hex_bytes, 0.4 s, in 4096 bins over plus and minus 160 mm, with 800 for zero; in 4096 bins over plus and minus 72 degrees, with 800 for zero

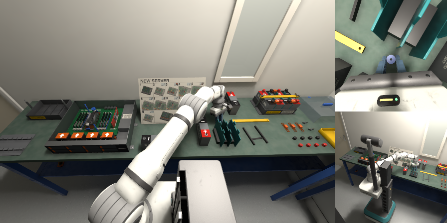R 346 721 605, 20 94 -28, -82 0 -57, 25. Base. Head -90 46. Camera 737, 0 72 70, 100 0 0

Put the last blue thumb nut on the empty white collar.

83D80074A8067FE806D17800800800800800
